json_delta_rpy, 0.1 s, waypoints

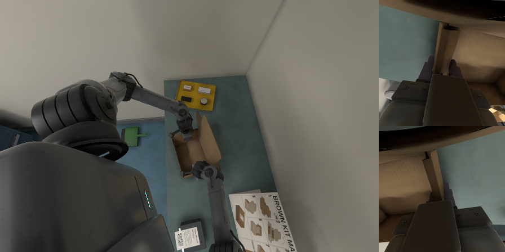R 257 89 824, 0 0 -100, -10 -99 0, 13. L 282 325 834, -1 -8 -100, -10 -99 8, 41. Base. Head 66 69. Camera 183 51 1778, 15 33 -93, 91 -41 0

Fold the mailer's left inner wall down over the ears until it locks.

{"right": {"position": {"x": -1.0, "y": -0.6, "z": -6.7}, "rotation": {"roll": 0.5, "pitch": 0.2, "yaw": -0.1}, "grip": 0.00}, "left": {"position": {"x": -0.6, "y": 6.2, "z": -11.2}, "rotation": {"roll": 2.0, "pitch": -0.3, "yaw": 0.0}, "grip": 0.25}, "base": {"forward": -0.2, "left": 0.0, "turn_left": 0.0}, "head": {"pan": -1.0, "tilt": 0.0}}
